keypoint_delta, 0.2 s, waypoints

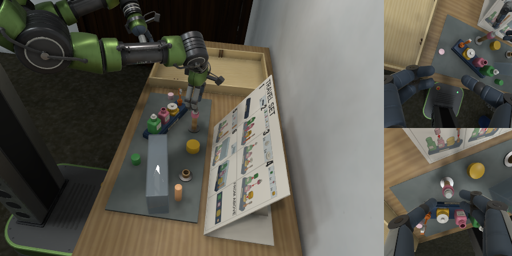R 42 574 679, -2 100 -5, -38 -5 -92, 40, tips 0 -29 146, 12 28 147, -12 28 147. L -124 508 861, 39 91 -17, 9 -22 -97, 42, tips 0 30 129, 12 -29 130, -12 -29 130. Base. Camera 713, 3 72 70, 100 -5 0

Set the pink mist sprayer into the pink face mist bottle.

R501504499501501505498500497t500500500i500500500m500500500 L501500501499502503500500495t500500500i500500500m500500500 B500500500
